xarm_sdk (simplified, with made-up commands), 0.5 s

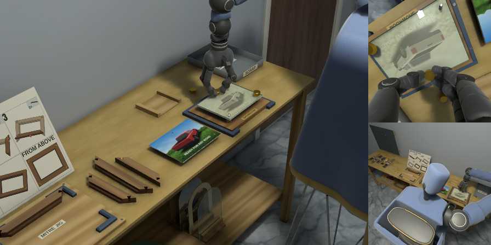R 682 -182 67, 1 0 -100, 51 86 0, 14, tips 0 -22 176, 15 14 178, -15 14 178. Base. Camera -494 1402 1253, 53 -63 -56, -76 -65 0
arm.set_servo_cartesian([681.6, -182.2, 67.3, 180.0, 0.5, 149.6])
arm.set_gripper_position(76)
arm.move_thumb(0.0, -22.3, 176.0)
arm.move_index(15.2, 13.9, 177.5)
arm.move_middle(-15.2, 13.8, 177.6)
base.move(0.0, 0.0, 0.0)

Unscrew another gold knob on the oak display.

arm.set_servo_cartesian([682.2, -182.2, 68.1, 180.3, 0.5, 203.7])
arm.set_gripper_position(0)
arm.move_thumb(0.0, -8.7, 170.7)
arm.move_index(15.2, 3.3, 173.7)
arm.move_middle(-15.2, 3.3, 173.7)
base.move(0.0, 0.1, 0.0)
